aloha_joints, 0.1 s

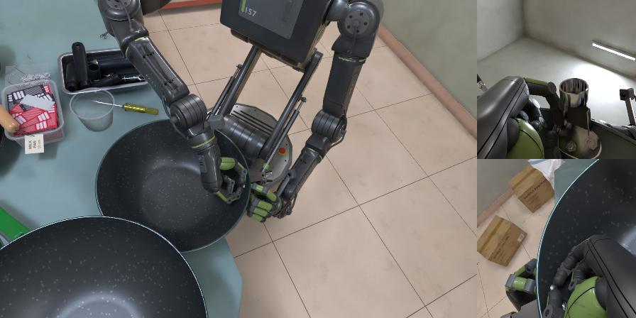R joints 79 12 -97 81 80 -28 90, 487 179 82, -37 78 -50, 91 18 -38, 0, tips 18 35 106, 19 56 108, 7 44 67, -10 41 60, -22 40 54. L joints 11 14 -14 61 2 75 89, 490 178 85, 34 -81 47, -46 -58 -68, 0, tips 10 -38 106, 25 -53 108, 7 -45 77, -9 -40 69, -21 -39 62. Torso joints 276. Camera 849 244 750, -53 -15 -83, -48 86 16
[0.200, 0.251, -0.244, 1.061, 0.042, 1.305, 1.549, 0.00, 0.010, -0.038, 0.106, 0.025, -0.053, 0.108, 0.007, -0.045, 0.077, -0.009, -0.040, 0.069, -0.021, -0.039, 0.062, 1.372, 0.212, -1.697, 1.422, 1.403, -0.491, 1.566, 0.00, 0.018, 0.035, 0.106, 0.019, 0.056, 0.108, 0.007, 0.044, 0.067, -0.010, 0.041, 0.060, -0.022, 0.040, 0.054, 0.276]

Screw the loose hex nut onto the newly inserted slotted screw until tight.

[0.201, 0.251, -0.244, 1.060, 0.042, 1.305, 1.549, 0.01, 0.009, -0.035, 0.105, 0.027, -0.058, 0.108, 0.007, -0.045, 0.077, -0.009, -0.040, 0.069, -0.021, -0.039, 0.062, 1.372, 0.212, -1.697, 1.422, 1.402, -0.491, 1.567, 0.00, 0.018, 0.037, 0.105, 0.019, 0.054, 0.107, 0.007, 0.044, 0.067, -0.010, 0.041, 0.060, -0.021, 0.040, 0.055, 0.276]
